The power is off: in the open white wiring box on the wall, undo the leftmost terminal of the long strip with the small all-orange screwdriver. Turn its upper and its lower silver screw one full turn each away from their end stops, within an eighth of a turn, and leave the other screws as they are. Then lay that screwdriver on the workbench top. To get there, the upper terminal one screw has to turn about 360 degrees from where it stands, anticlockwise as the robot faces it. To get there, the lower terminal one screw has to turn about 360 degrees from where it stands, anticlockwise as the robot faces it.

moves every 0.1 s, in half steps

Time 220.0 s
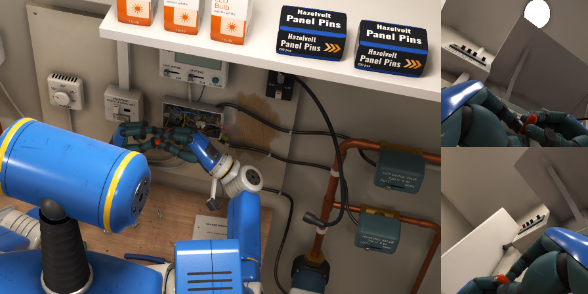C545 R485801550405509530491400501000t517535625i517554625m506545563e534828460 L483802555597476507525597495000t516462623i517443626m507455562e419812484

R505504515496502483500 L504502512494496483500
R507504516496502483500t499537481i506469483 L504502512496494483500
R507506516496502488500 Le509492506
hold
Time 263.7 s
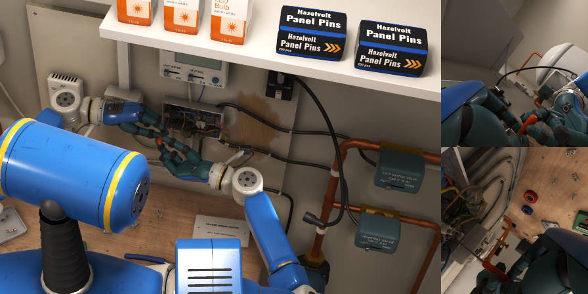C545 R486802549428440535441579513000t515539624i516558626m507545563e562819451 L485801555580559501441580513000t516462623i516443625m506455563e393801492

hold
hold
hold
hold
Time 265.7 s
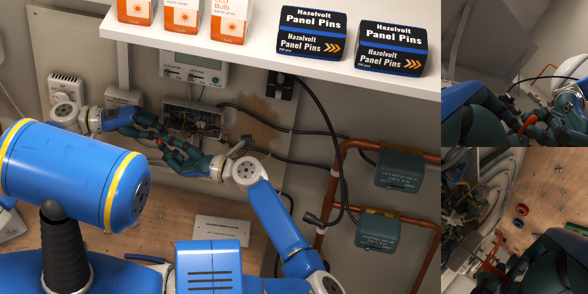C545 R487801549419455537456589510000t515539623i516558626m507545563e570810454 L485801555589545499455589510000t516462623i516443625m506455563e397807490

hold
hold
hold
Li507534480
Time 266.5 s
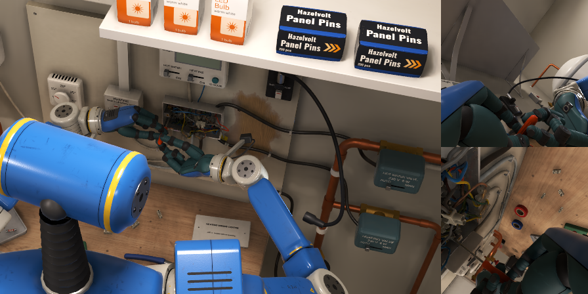C545 R486801549417459538459591509000t515539623i516558626m507545563e571809454 L485801555591542498458591509000t516462623i516443625m506455563e397807490

R506500513494502472500 L504506512494500472500
R506500513494502472500 L504506512494500472500
R506500513494502472500 L504506512494498472500
R506500513494502472500 L504504512494498472500
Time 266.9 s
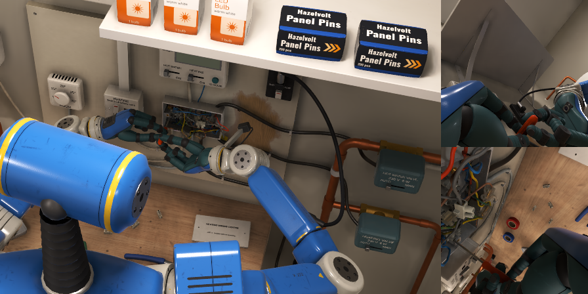C545 R487801549411475539475597506000t515539623i516558626m507545563e576799458 L485801555597525497476597505000t516462623i516443625m506455563e402810487

R504500512496502479500 L504502512495498481500
L504502512497500490500
R503506514 Lt501472487
hold
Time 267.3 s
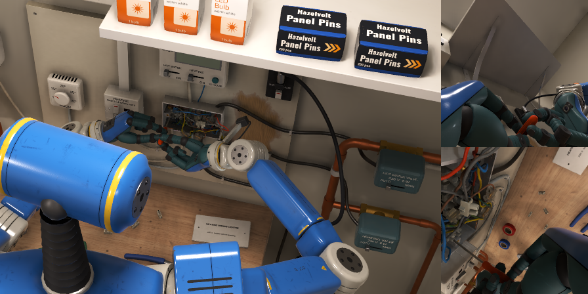C545 R487801549410481540482598504000t515539623i516558626m507545563e578794460 L485801555598519496482598504000t516462623i516443625m506455563e405811487

hold
hold
R503502514496500488500 L504502512496498488500
R504500512494500476500 L502504512494498476500
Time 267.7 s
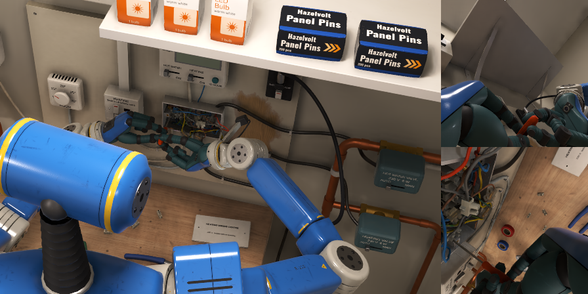C545 R487801549409486539486599503000t515539623i516558626m507545563e578793460 L485801555599514496486599503000t516462623i516444625m506455563e406811487

R504498512493502469500t505529486i508463478 L504506512493498469500
R504498512494502467500 L504506512493498469500
R503498514494502467500 L504504512493498469500
R503498514495502470500 L502506512492500471500
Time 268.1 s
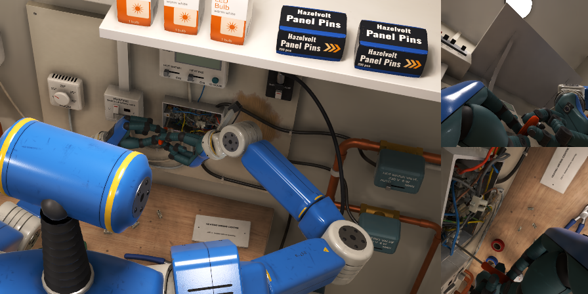C545 R487801549408506540506600499000t515538624i516557625m507545563e579784465 L485802555600494497506600499000t516463624i517444625m506455563e414810487

R501500513496502479500 L502506512495500481500
Lt501469485
L502500512499498497500
hold
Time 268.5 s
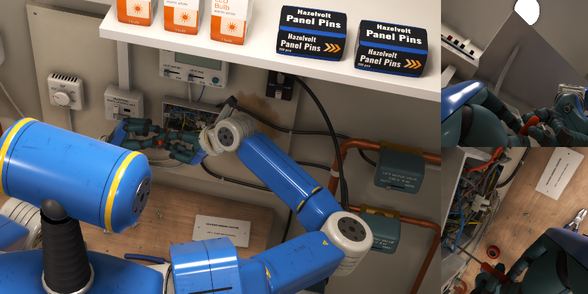C545 R487801549409513540513599498000t515538624i516557625m507545563e578781468 L485802555599488496512599498000t516463624i517444625m506455563e418807488

hold
hold
R503504510t503517494i504481492 L503502510
R500504504t500501500i500499500 L501502507
R501504503t500498500i498502500
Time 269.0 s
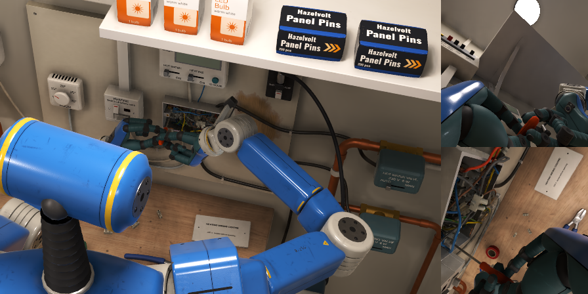C545 R487801549409513540513599498000t516536625i520558626m507545563e578781467 L485802555599487496513599498000t516463624i516445625m506455563e418808488

R499502502501502503500t499497499i494504499 L500500504
R498502499501500507500
R497502497504500517500e506512485
R496504499507500526500t500499500m500500501
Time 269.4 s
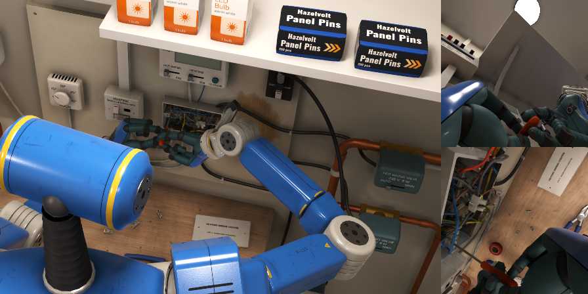C545 R487801549409505541506600499004t515534624i516561625m507545563e579782466 L485802555599487496512599498000t516463624i516445625m506455563e417810487

R498508499507500535500m500500502
R499508502508500540500t500499501m500499507 L498500506499498502500
R499508504507500542500m500499505
R497506503507500542500m500498505
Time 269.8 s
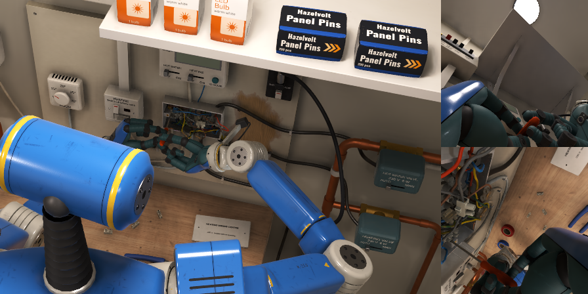C545 R487802549411479540479598505005t515533624i516561625m507544569e579792459 L485802555599488497512599498000t516463624i517445625m506455563e417810486

R495506502508500540500m500499504 L495498507
R495506502510500541500 L495498507499500502500
R495508502510500541500
R495508502509500542500m499501502
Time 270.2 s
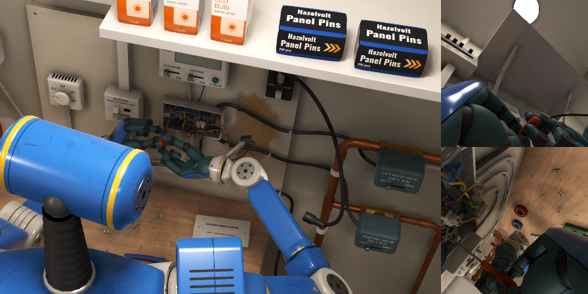C545 R486802549420453538454588510004t515533624i516561625m507543572e572808453 L485802555599489496511599498000t516463624i517445625m506455563e416810486

R492506503507500542500
R492506503507500542500 L496498505
R492504503508500540500
R493504501509500536500m500500501 L496500505501498503500
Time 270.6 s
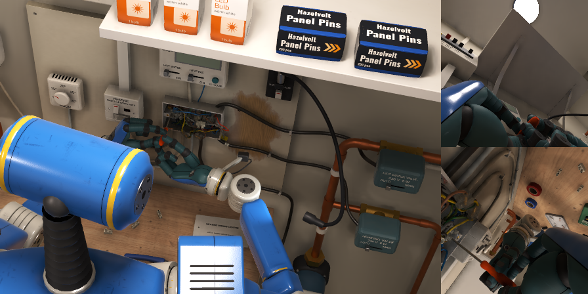C545 R486802549436431534431571515005t515532625i516561625m506543574e559822449 L485802555599489496511599498000t516463624i516445625m506455563e416810486

R493502501507500531500
R493504501505500526500 L496498505
R495502502503500519500
hold
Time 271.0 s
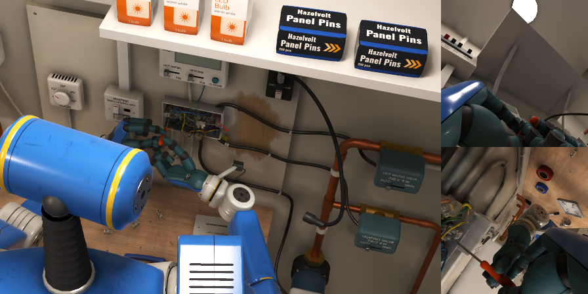C545 R486803549448421532421559517005t515532625i516561625m506543574e549829447 L485802555599490496510599498000t516463624i516445625m506455563e416810486

L498500506
hold
hold
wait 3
R497500503
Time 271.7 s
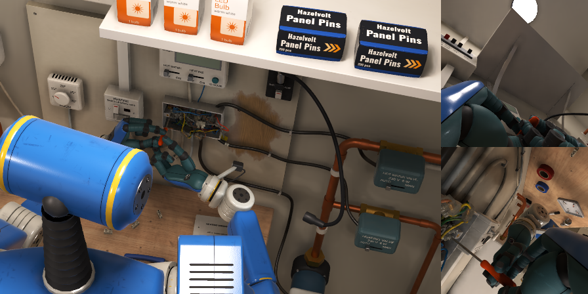C545 R486803549448421532421559517005t515532625i516561625m506543574e548829447 L485802555599490496510599498000t516463624i516445625m506455563e416810486

hold
hold
hold
R502500501
R504500501
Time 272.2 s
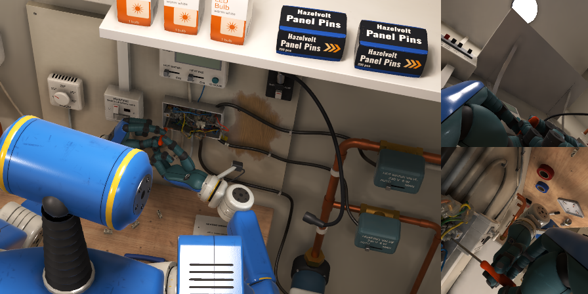C545 R485803549448421532421559517005t515532625i516561625m506543574e548829447 L485802555599490496510599498000t516463624i516445625m506455563e416810486

hold
R502500501
hold
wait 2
Rt500506500i500496501
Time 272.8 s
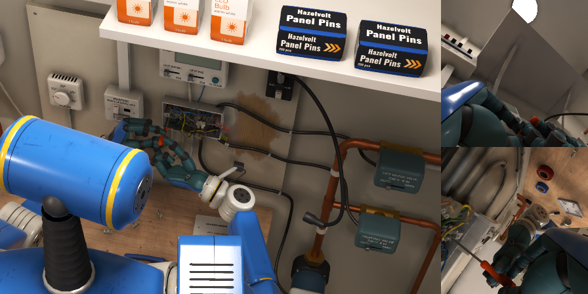C545 R486803549448421532421559517005t515532625i516561625m506543574e548829447 L485802555599490496510600498000t516463624i516445625m506455563e416810486

hold
Rt500506500i500495500
Rt500500499i500494499
Rt502514495i503485495m500500498
Rt503527488i505473487m500500497
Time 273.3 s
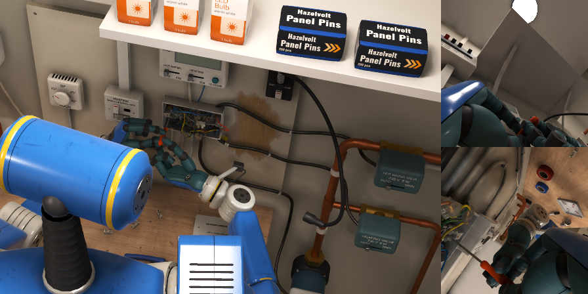C545 R486803549448421532421559517000t515536624i516556626m506543573e548829447 L485802555599490496510600498000t516463624i516445625m506455563e416810486

R499498502t505537481i507466480m500500497
Rm500500497
Rm500500497
Rt504535482m500500497
Rm500500497
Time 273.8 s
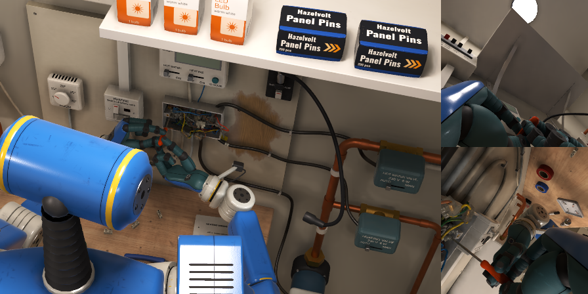C545 R486803549448421532421559517000t515537624i516556626m506544569e548829447 L485802555599490496510600498000t516463624i516445625m506455563e416810486

hold
Rm500500497
hold
Rm500500497
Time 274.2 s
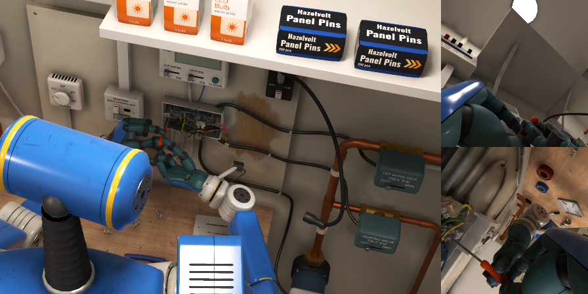C545 R486803549448421532421559517000t515537624i516556626m506544565e548829447 L485802555599490496510600498000t516463624i516445625m506455563e416810486

hold
hold
R500500504m500501498 L499498504t500484494i503518492
L497498501t501500500i500501500
R501500507 Lt500502500i500498500
